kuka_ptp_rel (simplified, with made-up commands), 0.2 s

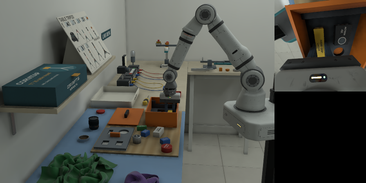R joints 25 32 125 0 23 -97, 443 -180 51, 0 0 -100, 95 -32 0, 27. Torso joints 512. Base. Camera 923 1564 743, -16 -94 -29, -98 17 -2

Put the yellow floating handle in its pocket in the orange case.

PTP_REL {A1 0.03, A2 0.59, A3 0.03, A4 0.02, A5 -0.62, A6 -0.05}
GRIP(0.3)
